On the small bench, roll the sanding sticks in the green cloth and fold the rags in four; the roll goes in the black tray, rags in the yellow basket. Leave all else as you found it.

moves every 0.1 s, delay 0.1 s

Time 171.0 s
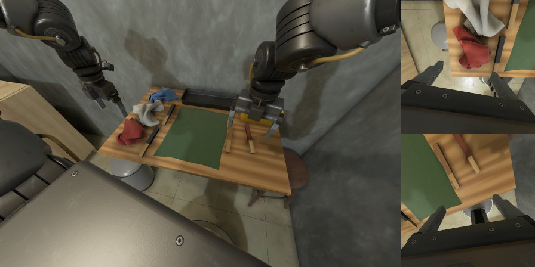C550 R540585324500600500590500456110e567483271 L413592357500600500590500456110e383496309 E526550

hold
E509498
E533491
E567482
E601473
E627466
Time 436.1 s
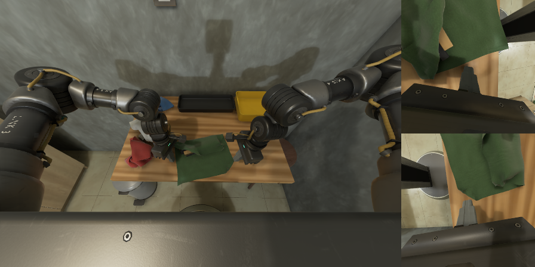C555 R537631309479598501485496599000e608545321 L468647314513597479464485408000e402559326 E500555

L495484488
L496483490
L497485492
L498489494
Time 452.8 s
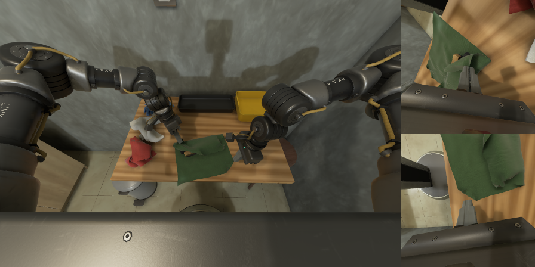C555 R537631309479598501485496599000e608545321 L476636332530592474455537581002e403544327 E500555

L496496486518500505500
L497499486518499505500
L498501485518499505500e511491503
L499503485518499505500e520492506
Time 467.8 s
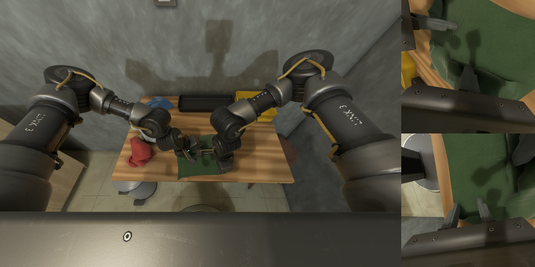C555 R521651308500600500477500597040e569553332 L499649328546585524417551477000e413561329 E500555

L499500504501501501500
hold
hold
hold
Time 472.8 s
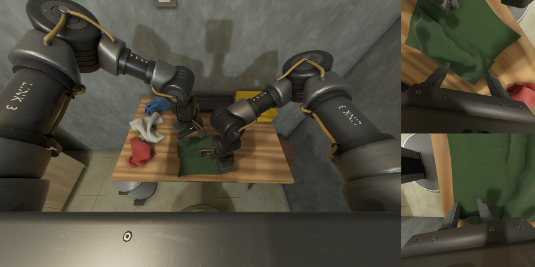C555 R521651308500600500477500597040e569553332 L491634335504600499410503457084e438529330 E500555

L513509521501519502500
L512513520501518503500
L509520514501513502500
L505524508501508501500
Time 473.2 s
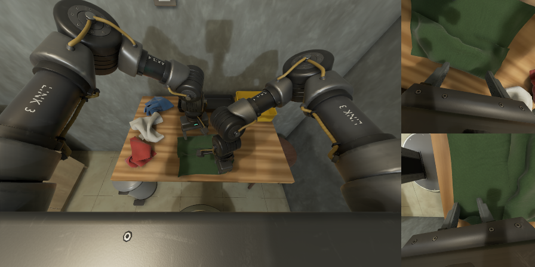C555 R521651307500600500477500597040e569553332 L496639343500600500402500479084e447533330 E500555

L501522504
L500515502
L500509500
L500506500
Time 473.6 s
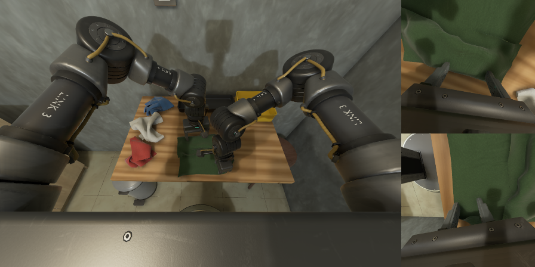C555 R521651307500600500477500597040e569553331 L496646344500600500402500482084e449538331 E500555

L500504500
L500505500
hold
hold
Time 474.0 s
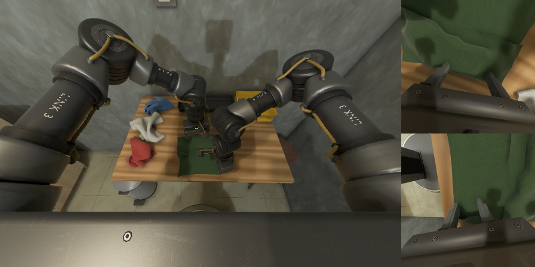C555 R521651308500600500477500597040e569553332 L496646344500600500402500482084e449538331 E500555

L500503500
L500502500
L500501501
L500501502
L500501504
L499501505
L499501507
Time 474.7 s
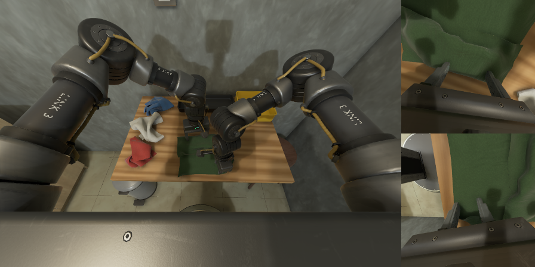C555 R521650308500600500477500597040e569553332 L496645345500600500402500482084e449538331 E500555

L499501508
L499501508
L499501508
L499501507
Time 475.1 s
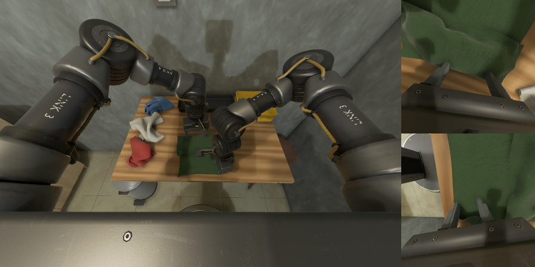C555 R521651308500600500477500597040e569553332 L496646347500600500402500482084e449539331 E500555

L499501506
L500500504
L500499503
L500497502
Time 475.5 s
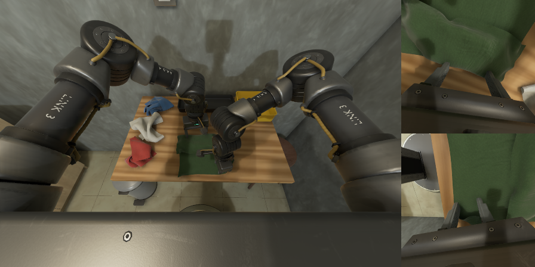C555 R521650307500600500477500597040e569553332 L495646349500600500402500482084e449539331 E500555

L500494501
L500489500
L500484500
L500482500
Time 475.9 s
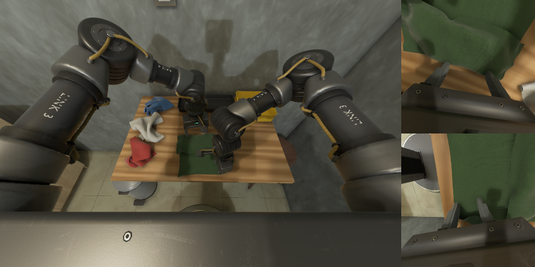C555 R521651307500600500477500597040e569553331 L495644350500600500402500482084e449538331 E500555

L500484500e499486498
L500488500e500488498
L500492500
hold
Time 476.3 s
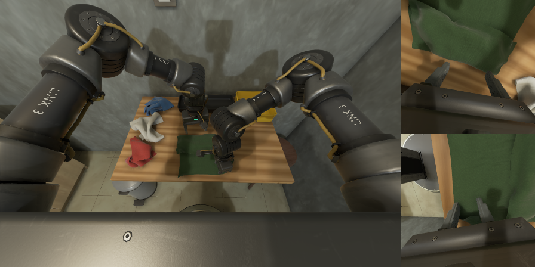C555 R521651308500600500477500597040e569553332 L495638350500600500402500482084e448533330 E500555

hold
hold
L500500499500498499460
L499499496500495498460
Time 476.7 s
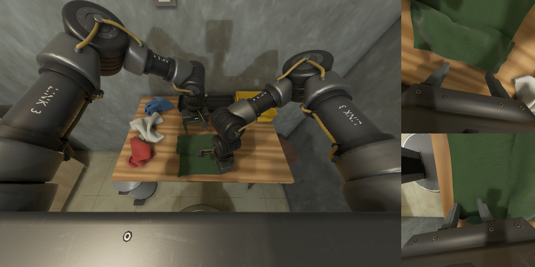C555 R521651307500600500477500597040e569553332 L495637350500600500402500481084e448532330 E500555

L497498492499490497460
L495497488499485496463
L495497487499483495500
L495497486499482495500
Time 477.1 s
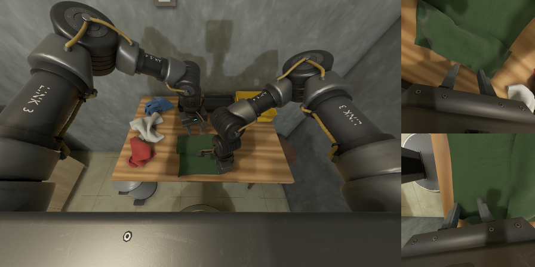C555 R521651307500600500477500597040e569553332 L494636346504600500406504466044e443532330 E500555

L495497486498482495500
L495496486498481495500
L494496486498481494500
L494496486498482494500e477500498
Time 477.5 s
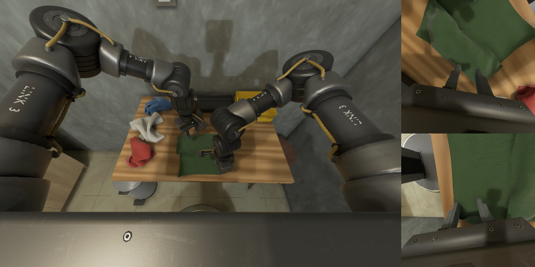C555 R521651307500600500477500597040e569553332 L492634341512599500418510444034e433533331 E500555

L495498486498482495500e479503499
L497498486498481495500e481505499
L498500485498481495500e483507499
L499502486498482495500
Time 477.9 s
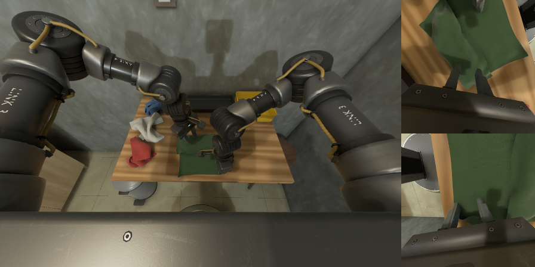C555 R521651307500600500477500597040e569553332 L490633335519598502436514424034e424535330 E500555

L501504486497482496500
L503505486497481496500
L504507486497481496500
L505508487497482495500
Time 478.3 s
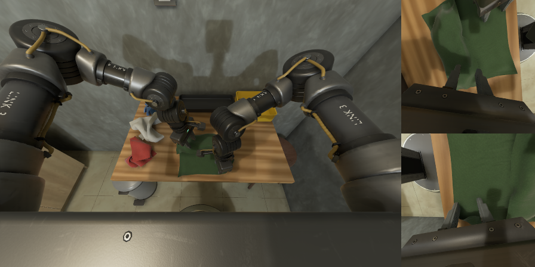C555 R521650307500600500477500597040e569553331 L490634330524597504458514410034e420538330 E500555

L506508486496482495500
L506509486496481496500
L505511486496481496500
L505514487497482496500e502515501
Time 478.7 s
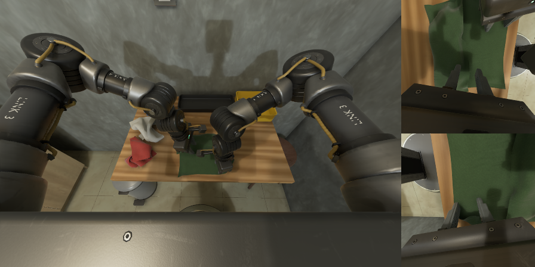C555 R521650308500600500477500597040e569553332 L493639323529595507487511401034e419545331 E500555

L504519491498487497500
L503524494499492498500
L501522497499496499500
L500515499
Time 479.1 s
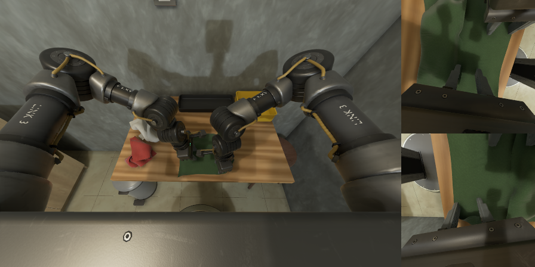C555 R521650308500600500477500597040e569553332 L494646321531595509500509400034e420551331 E500555

L500508500
L500506500
L500504500
L500503500
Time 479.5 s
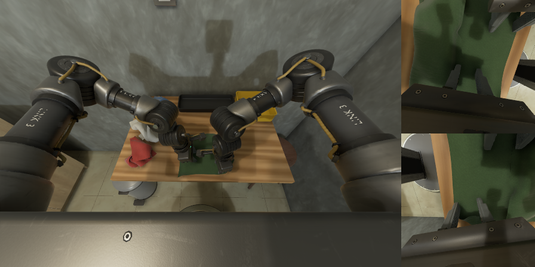C555 R521650308500600500477500597040e569553332 L494649320531595509501509400034e419556331 E500555

hold
hold
L500502502500500500506
L500502503500500500513
L500502505
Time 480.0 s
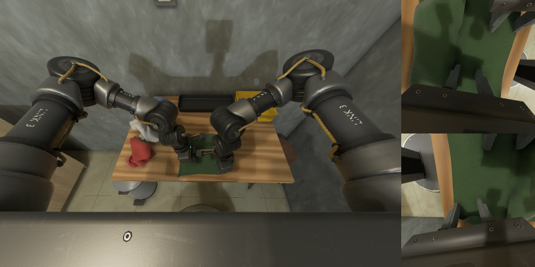C555 R521650308500600500477500597040e569553332 L494649321531595508501509400042e419556331 E500555

L500502504500500500507
L499502505
L499502505501500500507
L500502506
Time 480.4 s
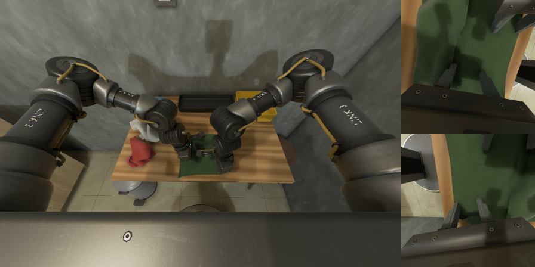C555 R521650308500600500477500597040e569553332 L494649322532595508501508400059e418556331 E500555

L500502505501500501507
L500502505
L500502505501500500506
L500502506501500500500
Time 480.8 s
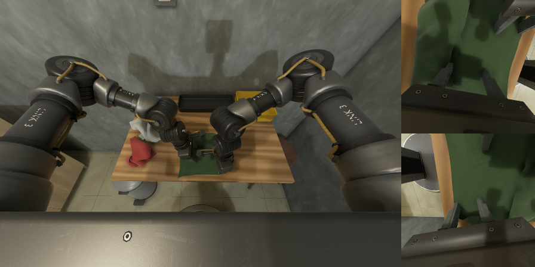C555 R521650308500600500477500597040e569553332 L494649324531595508501508400073e419556331 E500555

L499502505
L499502504
hold
hold
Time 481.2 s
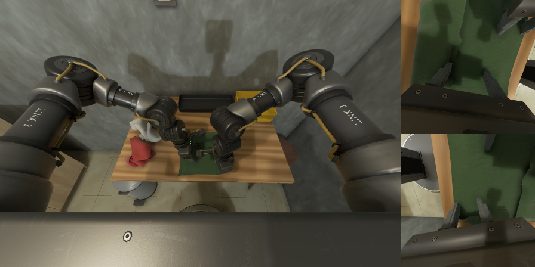C555 R521650308500600500477500597040e569553332 L494649325531595508501508400074e418555331 E500555

L500502503501500500506
L500502504
hold
hold
L499499498501500501495
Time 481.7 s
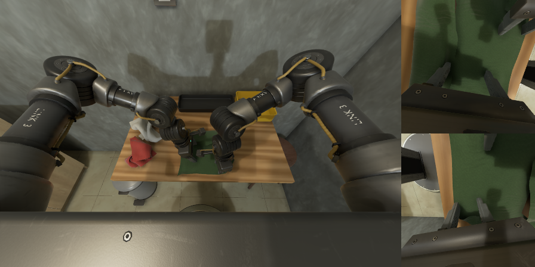C555 R521650308500600500477500597040e569553332 L494649326532595508501508400079e418555331 E500555

L499497494500500501490
L496495490499500503490
L493493486498500506470e512485503
L490492482498501508500e517481503
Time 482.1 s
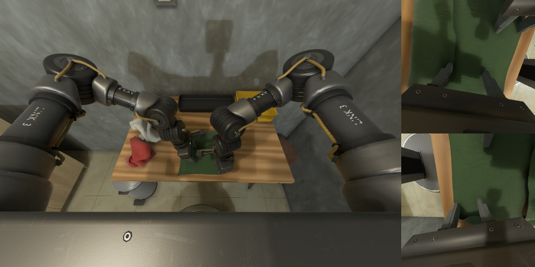C555 R521650307500600500477500597040e570553331 L493648323529595508501508400069e419554331 E500555

L489493479497501510500
L488497479497501511500
L487499479497501511500
L487504479497501511500
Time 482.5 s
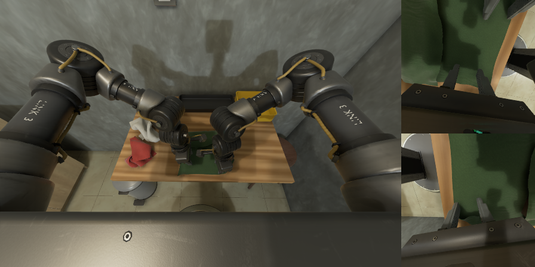C555 R521650308500600500477500597040e569553332 L488645315516599504499504400040e426548332 E500555

L487506479497501511500
L489507483498500510500
L492506488499500507500
L496506493499500504500
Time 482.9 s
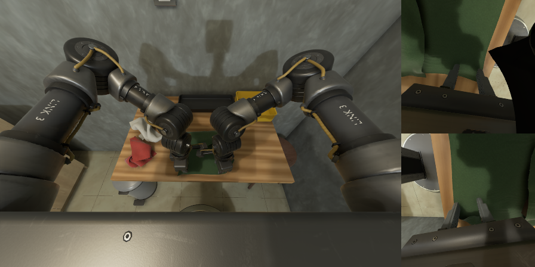C555 R521651308500600500477500597040e569553332 L483648307501600501498501400040e437547332 E500555

L499507497
L500507500
L500506501
L500504500
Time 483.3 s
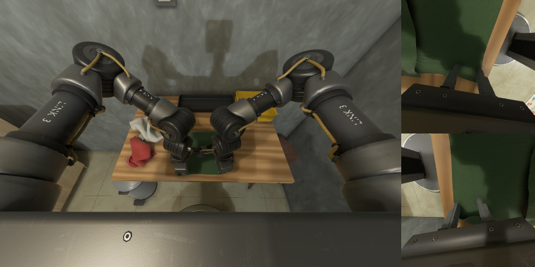C555 R521651307500600500477500597040e569553332 L483650307500600500498500400040e438549332 E500555

L500503500
hold
R500503500500500500492 L500502500500500500491
hold
hold
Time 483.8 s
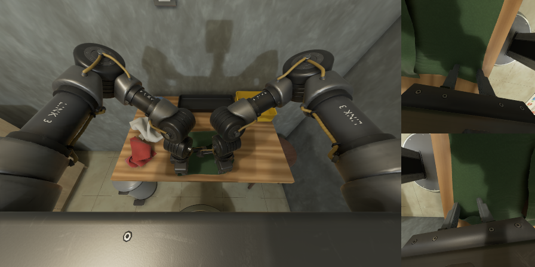C555 R521651308500600500477500597040e569553332 L483651307500600500498500400040e438550333 E500555

hold
hold
hold
R501503500500500500490 L500502501500500500492
R501503500500500500490
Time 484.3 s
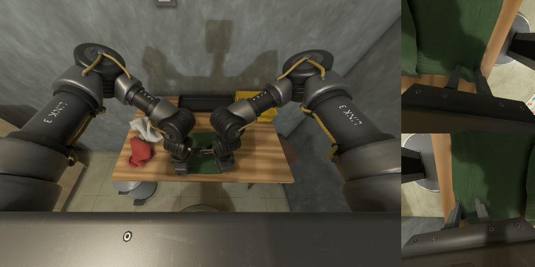C555 R521651308500600500477500597026e569553332 L483651307500600500498500400025e438550333 E500555

hold
hold
R501503500500500500493 L500502501500500500492
hold
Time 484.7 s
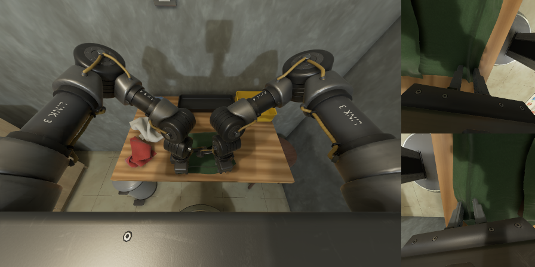C555 R521651308500600500477500597017e569553332 L483651307500600500498500400017e438550333 E500555

hold
hold
R500503501500500500493 L500502500500501500493
hold
hold
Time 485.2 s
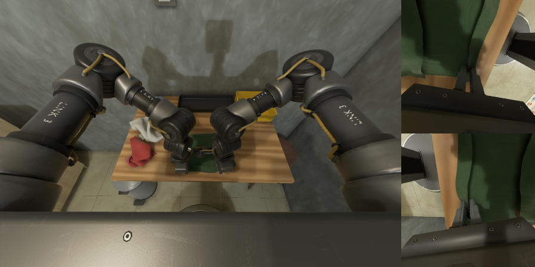C555 R521651307500600500477500597008e569553332 L483651307500600500498500400008e438550333 E500555

hold
R500503501500500500495 L500502501500500500495
hold
hold
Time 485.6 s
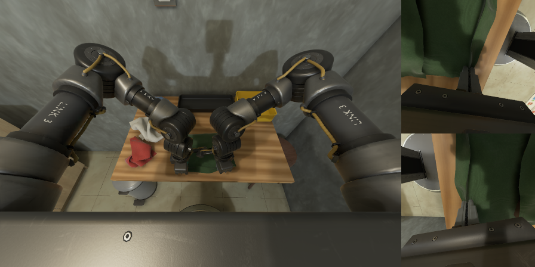C555 R521651307500600500476500597002e569553332 L483651307500600500497500400002e438550333 E500555

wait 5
R500500502 L500500502
R500497503 L500497503500499499500
R500490505500501501500 L500490505
R500484506499501501500 L500484506499500499500
R500481508498501502500 L500481507498500499500
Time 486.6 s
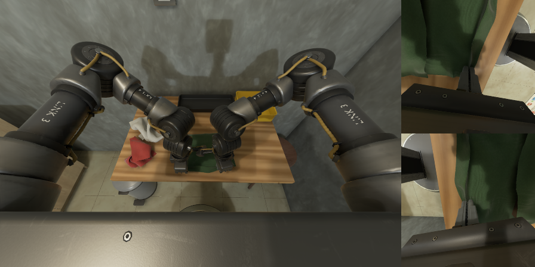C555 R521648308499600500477500597002e571550331 L483648307501600500498500400002e436547332 E500555

R500481510498501502500 L500481509498500498500e489481498
R500482513498502502500 L500482512498499498500
R499483513498502501500 L500484513497499498500
R499484514497502501500 L499484514497499498500
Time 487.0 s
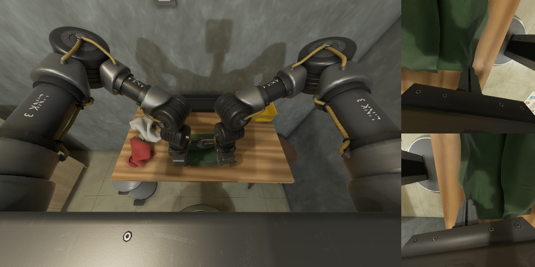C555 R521641312497600497479502598002e575545331 L483641311502600498498498400002e432541332 E500555

R499485514497501502500 L499484514497500498500
R500486516497502502500 L500485515497499499500
R500487517497502502500 L500487516497499499500
R500489518496502501500 L500489518497499499500
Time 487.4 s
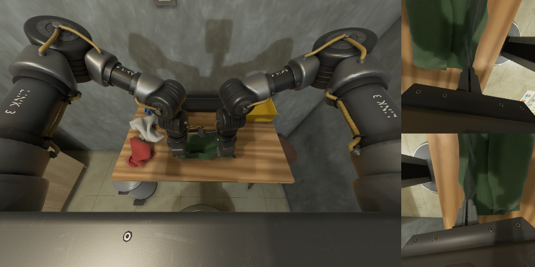C555 R521635318495600494481505598002e580541330 L483635317505600493499493400002e427536331 E500555

R500490518496502501500e504490498 L499490518496499498500
R499491519496503501500 L499491518496499498500
R499491520497503501500 L499491519497499498500
R499493519496503502500 L500493519497499499500
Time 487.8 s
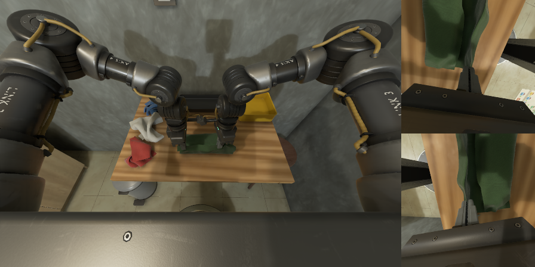C555 R521631326493599488484511598002e582537329 L482631325507599488500488401002e423534330 E500555

R500494520496502502500 L500494520496499499500
R500497520495502502500 L500497520495499499500
R500499521495502501500 L499499520495499499500
R499502520495503501500 L499502519495499498500
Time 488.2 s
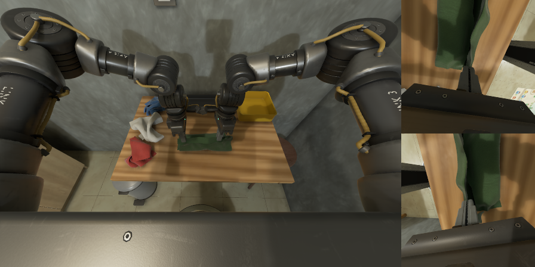C555 R521629333490598483487516598002e582537329 L482628332509598483501483402002e422534330 E500555

R499503520495503501500 L499503520494499498500
R500505519495502501500 L500505519494499499500
R500507520494501501500 L500507519495499499500
R500510518495501501500 L500510517495499499500e514506502
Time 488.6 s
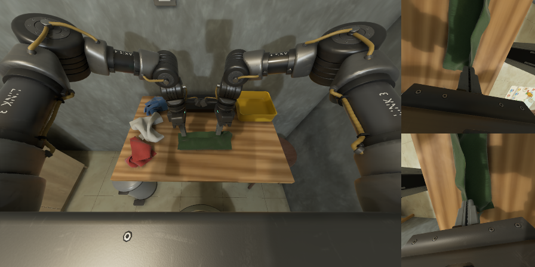C555 R521630341488596476490523597002e580539330 L482629339511596475502475403002e424536331 E500555

R499512517495501501500 L499512517495499499500e516508502
R499513515495501501500 L499512516495500499500
R500513515495500501500 L500513514495500499500
R500515514495500501500 L500515513495500500500
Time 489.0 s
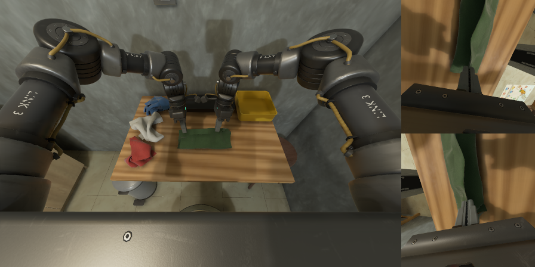C555 R520633348486594469491530595002e573543331 L482633346513594468503468405002e430539331 E500555

R500516513495500500500 L500516512495500500500
R500516512495500500500 L499515512495500500500
R500513512495500500500 L499514511495500500500
R500511510496500500500 L499511510496500501500
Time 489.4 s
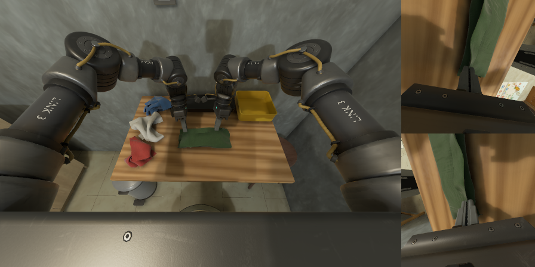C555 R520639353485591462490537592002e563548331 L482639351513591461503461408002e438545332 E500555

R499507509497500500500 L500508508497500501500
R500504506 L501504506
R500502504 L501502503499500500500
hold
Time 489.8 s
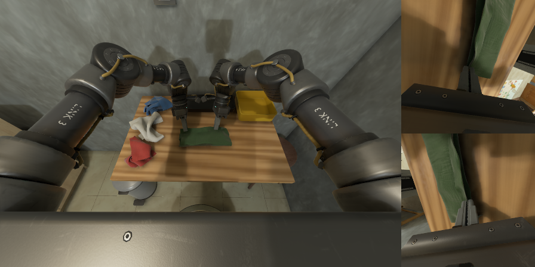C555 R520643357485589457490541590002e553553331 L482643354512589457503456410002e447550332 E500555

hold
hold
R500500500499500500528 L500500500500500500528
hold
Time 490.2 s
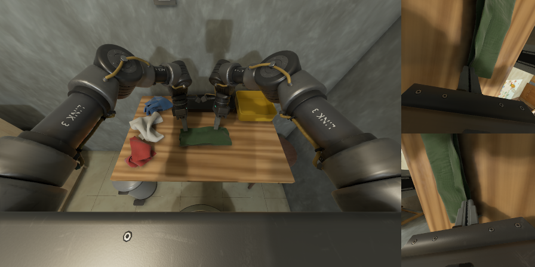C555 R520643357485589457490542590003e552554331 L482643355512589457503456410002e447550332 E500555

hold
hold
L500500500
hold
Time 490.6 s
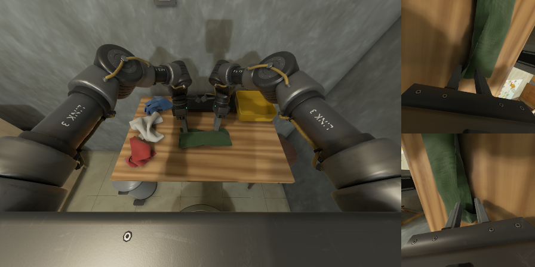C555 R520643357485589457490542590030e551554330 L482643355512589457503456410030e448550331 E500555

R500500500501500500514 L500500500501500500514
R500500499503500500500 L500500499503500500500
R500500499507501500500 L500499499507500500500
R500498499512501499500 L501498498511500499500
